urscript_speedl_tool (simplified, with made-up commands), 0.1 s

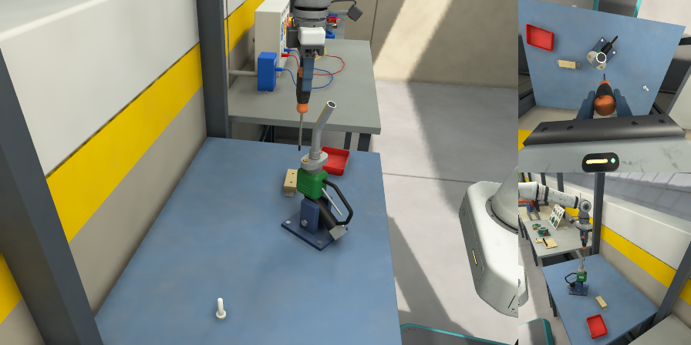R 100 315 837, -1 100 0, 4 0 -100, 33. Base. Camera 744, 0 55 84, 100 0 0

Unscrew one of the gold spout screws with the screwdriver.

speedl(in_tool([0.051, -0.026, 0.021, 0.00, 0.00, 0.00]), a=5)
rq_move(201)
set_base([0.000, 0.000, 0.00])
